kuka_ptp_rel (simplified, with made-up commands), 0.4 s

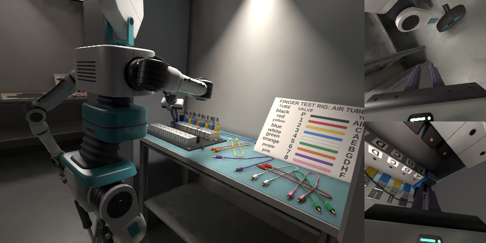R joints 80 -4 -92 77 46 -64 61, 564 173 924, 56 32 -77, -49 87 0, 12. L joints -52 18 11 74 113 -27 -31, 63 372 513, 49 -19 -85, -77 36 -52, 30. Torso joints 376. Base. Camera -382 -810 1207, 70 68 -21, 71 -71 5

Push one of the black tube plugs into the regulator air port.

R: PTP_REL {A1 0.00, A2 -0.01, A3 0.04, A4 -0.25, A5 0.12, A6 0.12, A7 -0.24}
R: GRIP(22.5)
L: PTP_REL {A1 0.03, A2 0.04, A3 -0.03, A4 -0.03, A5 -0.02, A6 0.01, A7 0.07}
